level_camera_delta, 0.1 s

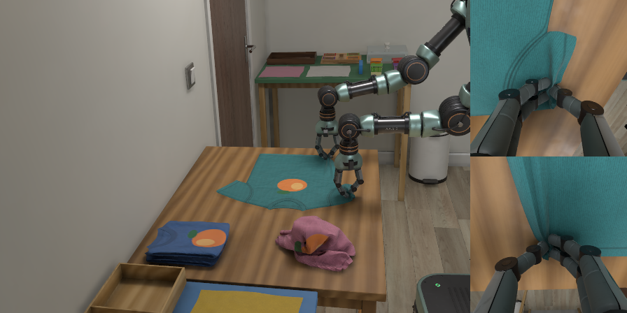R 301 841 1920, 0 100 0, -98 0 20, 0, tips 0 -8 146, 12 7 147, -12 7 147. L 318 841 1602, 0 100 3, 100 0 5, 0, tips 0 9 146, 12 -5 148, -12 -6 148. Base. Camera 861, -3 39 92, 100 7 0

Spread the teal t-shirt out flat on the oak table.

R501502500500500500501t500526485i500480490m500481490 L502503500500500499500t500476486i500521489m500519490 B500500500
